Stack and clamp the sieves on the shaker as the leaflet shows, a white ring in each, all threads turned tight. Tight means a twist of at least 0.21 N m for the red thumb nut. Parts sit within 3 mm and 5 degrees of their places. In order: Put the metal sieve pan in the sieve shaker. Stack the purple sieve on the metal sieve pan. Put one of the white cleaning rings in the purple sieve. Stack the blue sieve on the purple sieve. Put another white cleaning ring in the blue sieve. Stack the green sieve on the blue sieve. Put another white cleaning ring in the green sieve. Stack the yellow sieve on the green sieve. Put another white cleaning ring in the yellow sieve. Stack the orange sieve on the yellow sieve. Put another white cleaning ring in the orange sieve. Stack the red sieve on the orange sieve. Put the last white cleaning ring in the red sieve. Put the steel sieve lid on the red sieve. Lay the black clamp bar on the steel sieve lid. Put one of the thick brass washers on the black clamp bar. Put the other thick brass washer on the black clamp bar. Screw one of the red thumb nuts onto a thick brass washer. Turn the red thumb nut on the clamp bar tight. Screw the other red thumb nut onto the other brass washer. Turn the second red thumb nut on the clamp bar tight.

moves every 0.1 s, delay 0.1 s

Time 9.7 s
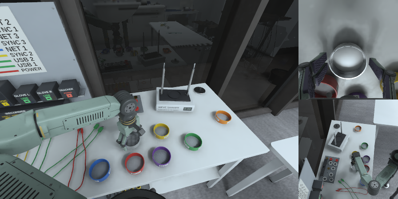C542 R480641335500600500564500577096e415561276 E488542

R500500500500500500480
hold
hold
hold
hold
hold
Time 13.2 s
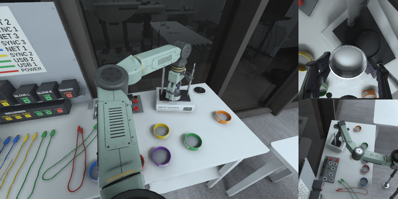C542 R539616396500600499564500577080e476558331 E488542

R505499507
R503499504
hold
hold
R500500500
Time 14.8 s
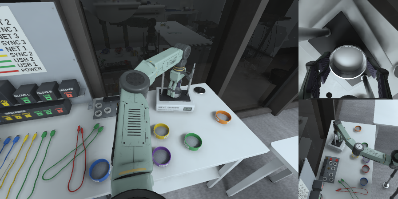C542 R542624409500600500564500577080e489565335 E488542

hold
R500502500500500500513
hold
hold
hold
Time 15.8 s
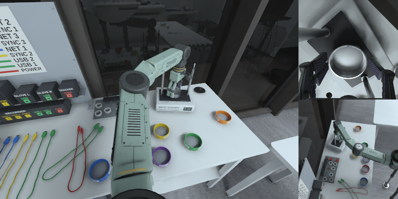C542 R542624409500600500564500577094e489565335 E488542

R499481497
R497485489
R493492476
R490499465
R488503457
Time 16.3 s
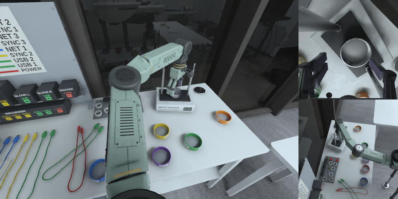C542 R540616401500600501564499577097e483559333 E488542

R486506452499500500500
R486506451
R486506450
R486507449e466490480
R486507450
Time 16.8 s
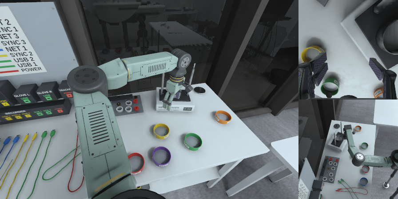C542 R532619375500600501564499577097e460555324 E488542

R486507451
R486507451
R487506451
R487507450
R486507451
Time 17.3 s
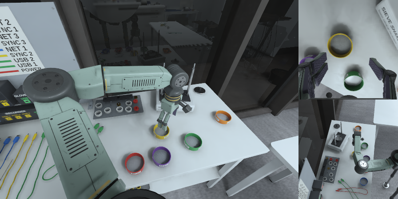C542 R525623347500600501564499577097e444550312 E488542

R486506452
R487506451e477514482
R488506455499501500500e479520485
R490506463
R493504474
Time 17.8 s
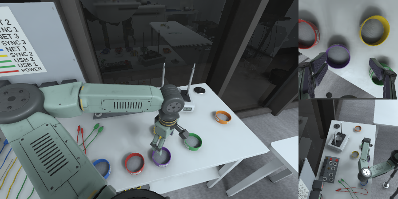C542 R518627322500600501565499576097e431554301 E488542

R495502482
R497501490
R499501494
R499501497
hold
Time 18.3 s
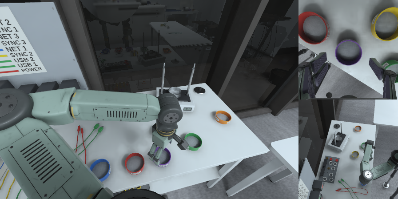C542 R516628314500600500565499576097e428554297 E488542

hold
hold
R501511501
R501521502
R500526502
R500524501
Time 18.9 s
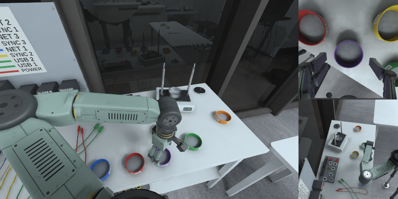C542 R516633315500600500565500576097e428556298 E488542

R500519500500500500500
R500512500
R500506500
hold
hold
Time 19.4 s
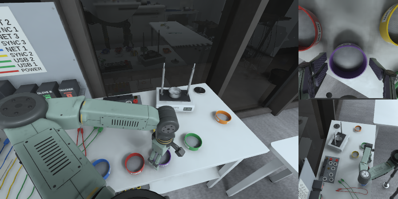C542 R516642315500600500565500576097e429560301 E488542

R500499500500500500479
hold
hold
hold
hold
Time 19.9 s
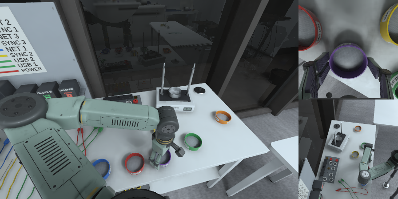C542 R516641315500600500565500576083e429560301 E488542

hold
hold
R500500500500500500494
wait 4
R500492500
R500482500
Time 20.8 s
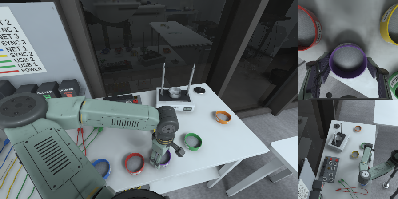C542 R516641315500600500565500576080e429560301 E488542

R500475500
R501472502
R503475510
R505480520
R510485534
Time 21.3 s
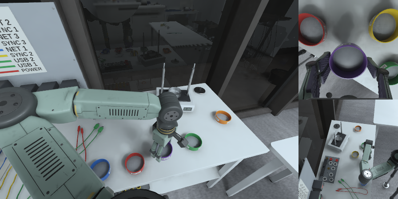C542 R516628318500600500565500576081e429554298 E488542

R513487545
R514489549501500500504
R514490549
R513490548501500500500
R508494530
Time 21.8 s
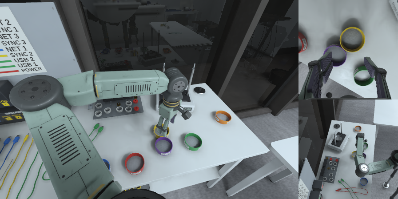C542 R524621343500600499565500576075e438553309 E488542

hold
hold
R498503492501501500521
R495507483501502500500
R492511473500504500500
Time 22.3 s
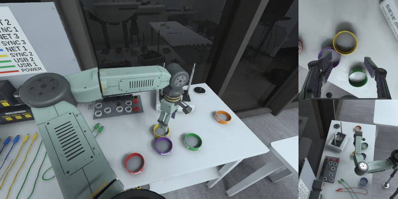C542 R524621345500600500566500575078e441553311 E488542

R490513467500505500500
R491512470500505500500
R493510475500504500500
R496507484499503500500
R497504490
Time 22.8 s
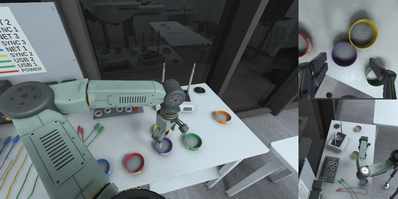C542 R520627330500600501572499570096e434555305 E488542

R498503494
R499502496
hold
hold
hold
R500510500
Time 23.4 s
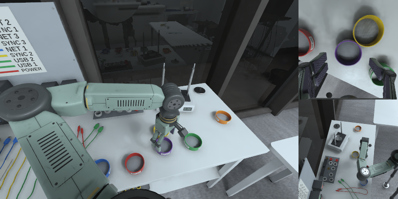C542 R519628327500600500572500569096e433556304 E488542

R500521500
R500526500
R500524500
R500519500
R500512500
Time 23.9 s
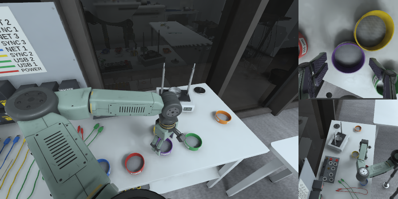C542 R519638327500600500572500569096e433560306 E488542

R500506500
hold
hold
R500500500500500500479
hold
hold
